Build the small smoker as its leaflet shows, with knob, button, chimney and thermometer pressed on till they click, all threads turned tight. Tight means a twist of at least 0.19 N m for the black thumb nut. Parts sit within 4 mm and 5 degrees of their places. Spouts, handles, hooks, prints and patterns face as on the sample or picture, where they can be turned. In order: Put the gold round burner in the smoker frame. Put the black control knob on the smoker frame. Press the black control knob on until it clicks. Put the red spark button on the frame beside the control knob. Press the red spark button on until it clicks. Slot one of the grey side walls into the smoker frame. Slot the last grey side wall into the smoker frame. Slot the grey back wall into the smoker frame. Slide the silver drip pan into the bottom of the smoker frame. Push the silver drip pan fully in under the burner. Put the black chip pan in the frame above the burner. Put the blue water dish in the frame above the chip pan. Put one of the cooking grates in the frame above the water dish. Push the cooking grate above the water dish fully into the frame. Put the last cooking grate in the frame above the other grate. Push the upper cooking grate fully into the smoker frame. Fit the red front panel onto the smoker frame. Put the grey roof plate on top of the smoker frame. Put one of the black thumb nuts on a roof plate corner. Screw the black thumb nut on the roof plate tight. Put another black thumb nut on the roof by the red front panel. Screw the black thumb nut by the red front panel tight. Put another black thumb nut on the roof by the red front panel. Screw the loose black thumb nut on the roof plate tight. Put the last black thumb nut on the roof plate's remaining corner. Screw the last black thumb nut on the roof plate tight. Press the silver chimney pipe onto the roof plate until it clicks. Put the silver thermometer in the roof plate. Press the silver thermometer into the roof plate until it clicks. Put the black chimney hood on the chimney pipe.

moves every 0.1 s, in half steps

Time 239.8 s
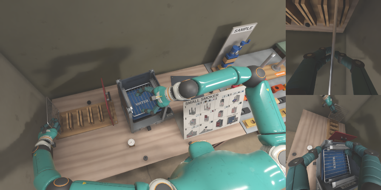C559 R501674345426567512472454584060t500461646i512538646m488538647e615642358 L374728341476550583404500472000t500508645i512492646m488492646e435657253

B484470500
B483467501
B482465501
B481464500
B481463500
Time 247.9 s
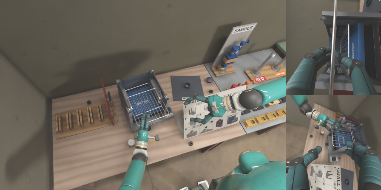C559 R554674334426566512472454584060t500461646i512538646m488538647e669643347 L505708345516499599499600501000t500509645i512492646m488493646e490655235

L484496541463500505500
L485496535469498505500
L488498527476498504500t500476487i500520489m500520489
L495500516486500503500t500491496i500507497m500507497e501490508
L498502504t500500499i500499500m500499500e502494502
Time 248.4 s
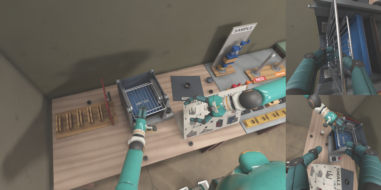C559 R554674334426567512472454584060t500461646i512538646m488538647e669642347 L502708353515523596495597477000t500510646i512493646m488493645e491651235

Lt500501499i500498500m500498500e500498502
Lt500502499i500496500m500496500
Lt500502499i500496500m500497500
Lt500502500m500497500
Li500498500
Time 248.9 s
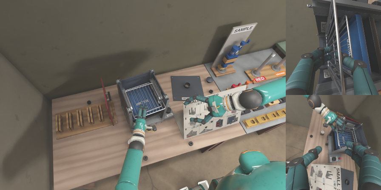C559 R554674334426567512472454584060t500461646i512538646m488538647e669642347 L502708353515524596495597477009t500514645i512488646m488488646e491651235

L500500498
L508500483
L515500463i500499501m500499501
L521498448
L525498440m500499501
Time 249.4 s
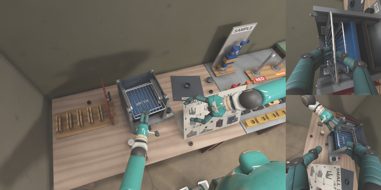C559 R554674334426566512472454584060t500461646i512538646m488538647e669642347 L506708344515524596495597477011t500515646i512486647m488487647e492650230

L526496450
L529492468
L531486493
L531484513
L518488526
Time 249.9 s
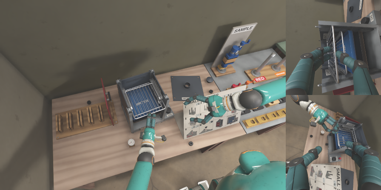C559 R554674334426566512472454584060t500461646i512538646m488538647e669642347 L513705340515524596495597477011t500515646i512486647m488486647e493648224

L501492532
L489496535
L487498537
L487500533
L490500527
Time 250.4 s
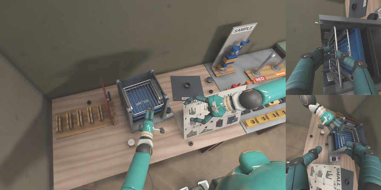C559 R554674334426567512472454584060t500461646i512538646m488538647e669642347 L511704349515524596495597477011t500515646i512486647m488486647e492649231

L490500517
L495500508t500501500
L498500502
hold
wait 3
L508498483
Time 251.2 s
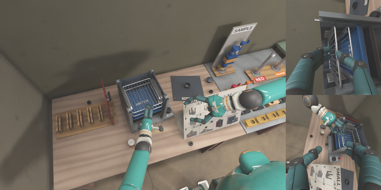C559 R554674334426566512472454584060t500461646i512538646m488538647e669642347 L510704351515524596495597477012t500516646i512486647m488486647e491650233

L513496463t500503500i500496500m500496500
L511494443t500505500i500494500m500494500
L500494428t500505500
L475496422
L451498421e525488424
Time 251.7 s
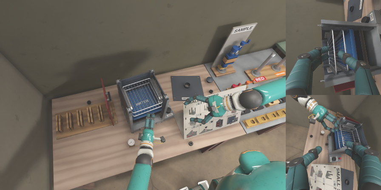C559 R554674334426566512472454584060t500461646i512538646m488538647e669642347 L510703335514523596495597477023t500521646i512481647m488481647e495646218

L436500424
L434502424
L437500422
L437500422
L437500422
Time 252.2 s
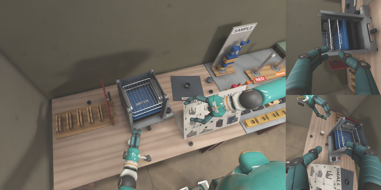C559 R554674334426566512472454584060t500461646i512538646m488538647e669642347 L492703315514523596495597477024t500521646i512480647m488480647e502642203

L436500424
L436502424
L434502424
L438500426
L442500431e503500494
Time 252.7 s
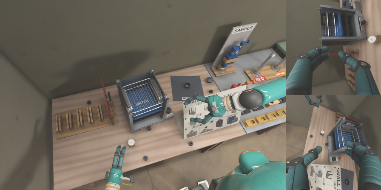C559 R554674334426566512472454584060t500461646i512538646m488538647e669642347 L475703294515523596495597477024t500521646i512480647m488480647e505638200

L455500446
L469500465
L485502483498500500500
L495500494
hold
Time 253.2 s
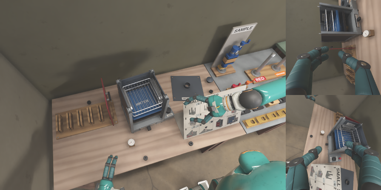C559 R554674334426567512472454584060t500461646i512538646m488538647e669642347 L468703285515524596495597476024t500521646i512480647m488480647e505638200

hold
hold
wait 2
B501502499
B503505495
B506511489
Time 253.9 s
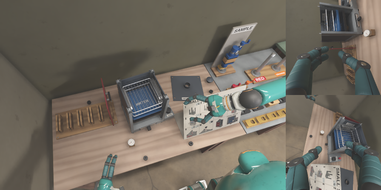C559 R554674335426566513473454585060t500461646i512538646m488538647e669642347 L467703287516524596495597477024t500521646i512480647m488480647e504638200

B510516482
B514522477
B517526472
B519530469
B520532466
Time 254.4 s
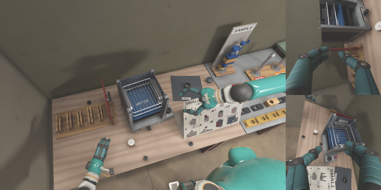C559 R548674347428566520481454587060t500461646i512538646m488538647e664642347 L457703307525524594492597477024t500521646i512480647m488480647e487638216

B521534463
B522535462
B523536462
B523535462
B522533464
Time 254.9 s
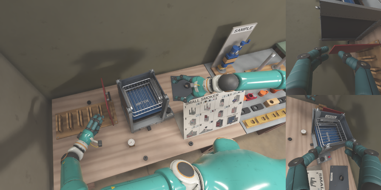C559 R542674363431566529493454588060t500461646i512538646m488538647e657642348 L446703335537524590490597478024t500521646i512480647m488480647e463638243

B520531467
L502498500 B517528471
B514523475
B511518480
B508514485
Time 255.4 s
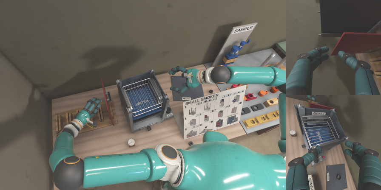C559 R539674376435567536502454589060t500461646i512538646m488538647e652642350 L441703359546524586487597479024t500521646i512480647m488480647e448638265

B505508491
hold
hold
hold
hold
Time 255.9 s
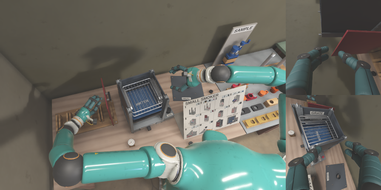C559 R539674378435566537503454589060t500461646i512538646m488538647e651642350 L441703362547524585487597480024t500521646i512480647m488480647e446638269

hold
hold
hold
hold
hold
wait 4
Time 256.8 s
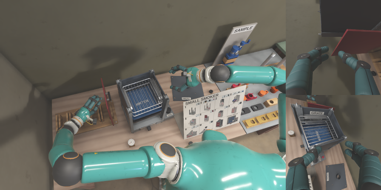C559 R539674378435566537503454589060t500461646i512538646m488538647e651642350 L441703362547524585487597480024t500521646i512480647m488480647e446638269

L480500501
L457500503
L431502505
L414502505
L406500505
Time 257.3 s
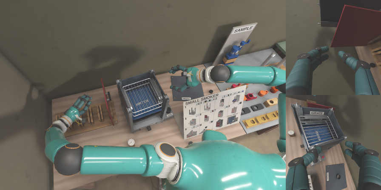C559 R539674378435566537503454589060t500461646i512538646m488538647e651642350 L425703363547524585487597480024t500521646i512480647m488480647e444642276

L410500506
L429500507
L452500505
L474498503
hold
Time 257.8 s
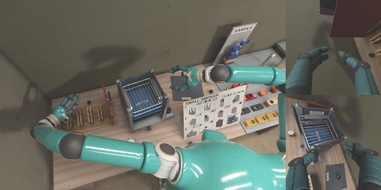C559 R539674378435566537503454589060t500461646i512538646m488538647e651642350 L411703364548524585487597480024t500521646i512480647m488480647e441650289

L498500499
hold
hold
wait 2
B500498500
B499491500
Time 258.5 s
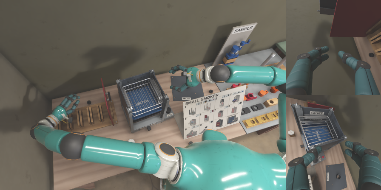C559 R539674378435566537503454589060t500461646i512538646m488538647e651642350 L411703364547524585487597480024t500521646i512480647m488480647e442650289

B499483500
B499476500
L506496500 B499472500
B498472501
B498476501
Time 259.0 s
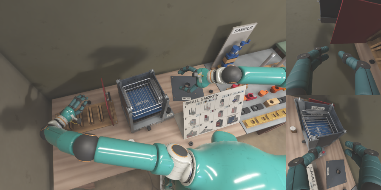C559 R552674376435566537503454589060t500461646i512538646m488538647e663642348 L423703363547524585487597480024t500521646i512480647m488480647e454650287

B499483500
hold
hold
hold
hold
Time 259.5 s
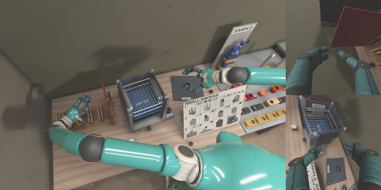C559 R555674376435567537503454589060t500461646i512538646m488538647e668642348 L427704362547524585487597480024t500521646i512480647m488480647e458650287

hold
hold
hold
hold
hold
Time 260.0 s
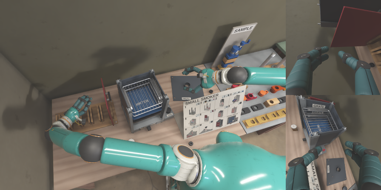C559 R555674376435566537503454589060t500461646i512538646m488538647e668642348 L427703362547524585487597480024t500521646i512480647m488480647e458650287

hold
L505498505496500509500
L511496509491500521500
L515494510487502528500
L518494512486502533500
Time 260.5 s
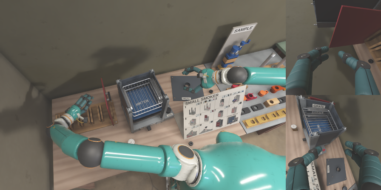C559 R555674376435566537503454589060t500461646i512538646m488538647e668642348 L429703364544534583475593475024t500521646i512480647m488480647e459646281

L518494514485504535500
L519494516485506535500
L518494514483506536500
L518494514482506534500
L520494513482508534500
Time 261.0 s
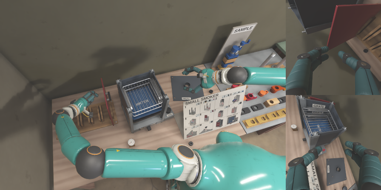C559 R555674376435567537503454589060t500461646i512538646m488538647e668642348 L434702367532558575446576464024t500521646i512480647m488480647e462638273

L521496515482510532500
L519494516482510532500
L519496516480512532500
L518496514479512531500
L518496514479512529500
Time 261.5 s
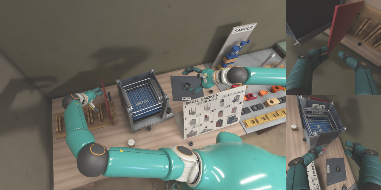C559 R555674376435567537503454589060t500461646i512538646m488538647e668642348 L439701371520576562424552460024t500521646i512480647m488480647e465632275

L519496516479514529500
L521498515477516529500
L519498516476514527500e497508526
L517498518476514525500
L517498518476516525500
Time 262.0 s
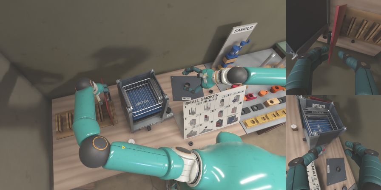C559 R555675376435567537503454589060t500461646i512538646m488538647e668643348 L444700375504591541409520464024t500521646i512480647m488480647e465633281

L515500517476516525500
L512500513479514520500
L507500511483510515500
L504500507
L503500503497502503500
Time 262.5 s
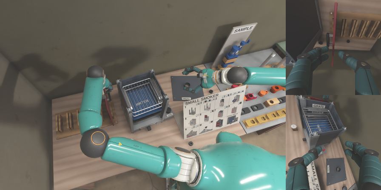C559 R555674376435567537503454589060t500461646i512538646m488538647e668642348 L447701378492596525404499473024t500521646i512480647m488480647e462640289

hold
hold
hold
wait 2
L499516502t500497499i500503499m500503499
L499532502t500489496i500508497m500509497
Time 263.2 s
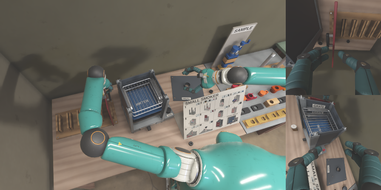C559 R555674376435566537503454589060t500461646i512538646m488538647e668642348 L447703378492596525404499473021t500520645i512482646m488482646e461641289

L499544504t500496499i500503499m500503499
L497544505502500501500t500490497i500508498m500508498
L497542505t500500501i500500501m500500501
L499534504t500494498i500505499m500505499
L499520502t500506503i500496502m500496502
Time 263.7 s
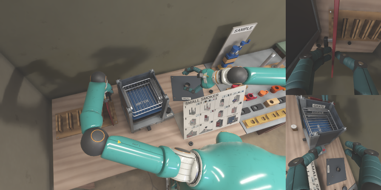C559 R555674376435566537503454589060t500461646i512538646m488538647e668643348 L446713379491596526404498473005t500511643i512488645m488489645e461644291

Lt500506502
L500500500
Lt500497500i500503500m500504500
Lt500496500i500505500
Lt500496500i500505500m500505500
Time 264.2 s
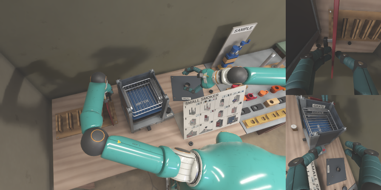C559 R555674376435566537503454589060t500461646i512538646m488538647e668642348 L446713379491596526404498473009t500514645i512487647m488488647e460644291

Lt500496500i500505500m500505500
Lt500496500i500505500m500505500
Lt500496500i500505500m500505500
Lt500495498i500504498m500505498
Lt500482491i500514493m500514493
Lt500471481i500522487m500523486
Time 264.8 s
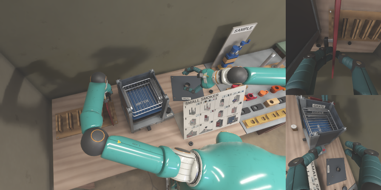C559 R555674376435566537503454589060t500461646i512538646m488538647e668643348 L446713379491596526404499473001t500511645i512492646m488493647e460644291

Lt500468478i500525485m500525485
Li500525486m500526485
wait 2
R499492480 L500480500
R499484457 L500460500
R496474433 L500438500
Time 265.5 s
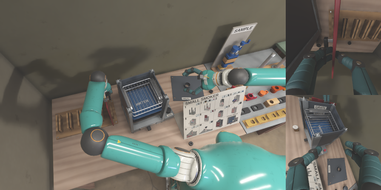C559 R555673372435566537503454589060t500461646i512538646m488538647e668641348 L446710379492596526404499473000t500509644i512493646m488493646e461644291

R497468414 L501426496
R496464404e489452482 L499422488
R496464402e484448479 L497420480
R494466404e480452481 L493416467
R494468410e476458482 L492408455
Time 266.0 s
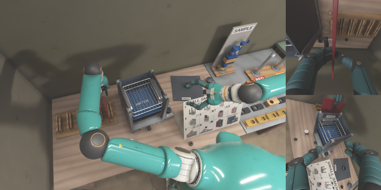C559 R554664350435566537504454589060t500461646i512538646m488538647e664629343 L445693376491596526404499473000t500509644i512493646m488493646e463637286

R497474430e479464483 L492402448500502500500
R499482452 L493404446500506500500
R499494475 L496408447500518500500
R499494490 L500406448500530500500
L506410446500538500500
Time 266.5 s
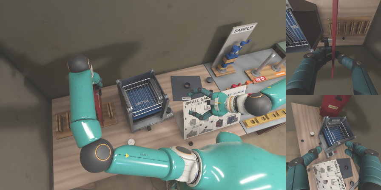C559 R552659336435566537504454589060t500461646i512538646m488538647e661623340 L443666361495596527401499485000t500509644i512493646m488493646e469626276

L510412445500538500500e507492471
L516412446500538500500
L525414448500538500500
R501502502 L536418451500538500500
L546420454502536499500
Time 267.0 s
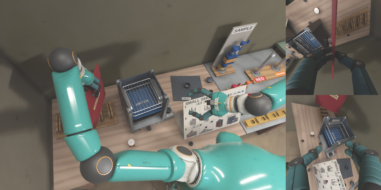C559 R552659336435566537503454589060t500461646i512538646m488538647e661623340 L449644347505596528402499521000t500509644i512493646m488493646e471623270

L555426458500536500500
L565430464499538498500
L573438472499538498500
L581442478499538498500
L587450484500538500500e521476500
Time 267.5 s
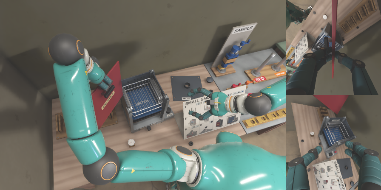C559 R552659336435566537503454589060t500461646i512538646m488538647e661623340 L467626338515596525415499553000t500509644i512493646m488493646e474619269

L591456492502538499500e531468498
L594464501501536498500e530470504
L596474511499536498500e525474516
L593488522499538498500e520480521
L590502533501538498500e520482526
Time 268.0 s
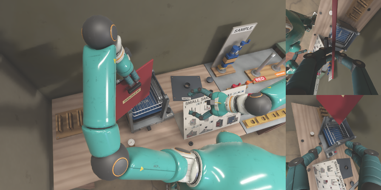C559 R552659336435566537503454589060t500461646i512538646m488538647e661623340 L492619339523596519439499579000t500509644i512493646m488493646e481612271

L581518544501536498500e515488533
L568528550501534498500e512490536
L545528544499528498500e509494533
L525522532501518498500e504498524
L511512518501508498500e501500512
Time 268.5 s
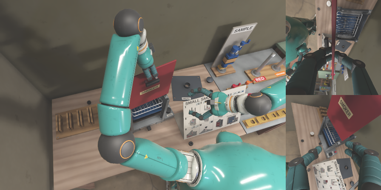C559 R552659336435566537504454589060t500461646i512538646m488538647e661623340 L507625349528595512461500592000t500509644i512493646m488493646e484609280

L504504505502504499500e501500504
hold
hold
hold
hold
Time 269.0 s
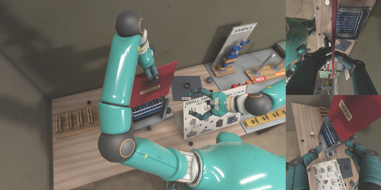C559 R552659336435566537503454589060t500461646i512538646m488538647e661623340 L508627351528595512464499593000t500509644i512493646m488493646e484609280

hold
L501504496
L504512491500502500500
L503516487500504500500
L501514487500504500500
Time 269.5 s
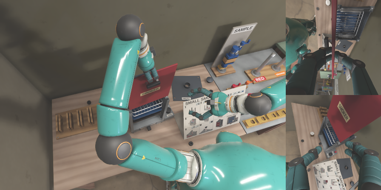C559 R552659336435566537503454589060t500461646i512538646m488538647e661623340 L509629349528595511465499594000t500509644i512493646m488493646e482611279

L502512491t500470480i500526485
L501512496
L499510498
L499504498
L499502498
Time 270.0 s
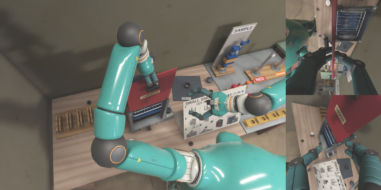C559 R552659336435566537503454589060t500461646i512538646m488538647e661623340 L509633348528595511466499594000t500509644i512493646m488493646e479614278

hold
hold
hold
hold
L502490499
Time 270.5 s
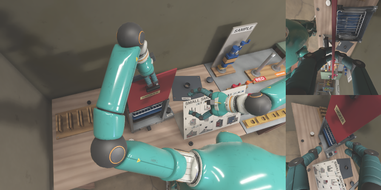C559 R552659336435566537503454589060t500461646i512538646m488538647e661623340 L509634348529595511466500594000t500509644i512493646m488493646e479614278

L504484501
L504490499
L502502499
L498506499
L498504499
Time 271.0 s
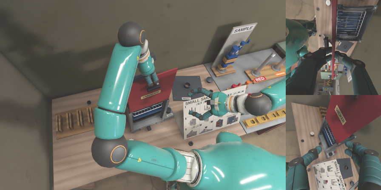C559 R552659336435566537503454589060t500461646i512538646m488538647e661623340 L509633348528595511466500594000t500509644i512493646m488493646e479614278

hold
L500498500
hold
hold
hold
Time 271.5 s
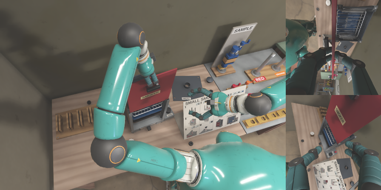C559 R552659336435566537503454589060t500461646i512538646m488538647e661623340 L509634348528595511466500594000t500509644i512493646m488493646e478614278

L501506498500502500500
L502514499
L502516508
L501516512499500502500
L501520512
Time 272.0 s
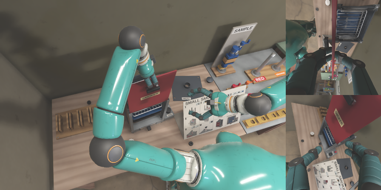C559 R552659336435566537503454589060t500461646i512538646m488538647e661623340 L509638350528596510467500594000t500509644i512493646m488493646e477615279

L503526512501500502500
L500534508
L499538504
L499546502
L501554502
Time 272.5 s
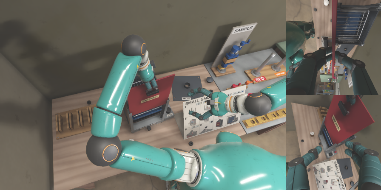C559 R552659336435566537503454589060t500461646i512538646m488538647e661623340 L509647352527596510467500594000t500509644i512493646m488493646e473620279

L500558500
L499560498
L499568498
L500576500
L500580500
